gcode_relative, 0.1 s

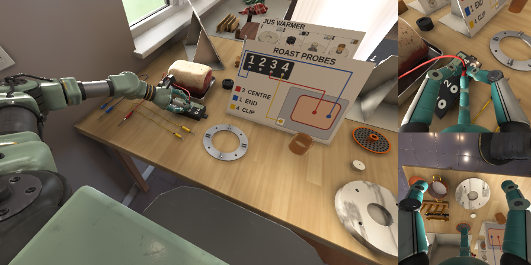R 334 -430 1123, 0 0 -100, 42 91 0, 142, tips 0 -82 147, 71 41 147, -71 41 147. L 566 311 920, 52 -65 -55, -52 -75 41, 10, tips 0 11 146, 11 -6 145, -13 -8 145. Base. Head 25 51. Camera 93 32 1417, 57 27 -78, 43 -90 0

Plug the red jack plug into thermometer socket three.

T2 G91 G1 X-0.1 Y0.1 Z-2.2 A0.9 B0.5 C0.0 S7.8
T2 M100 (thumb) 0.0 0.0 -1.0
T2 M100 (index) 1.0 0.0 0.9
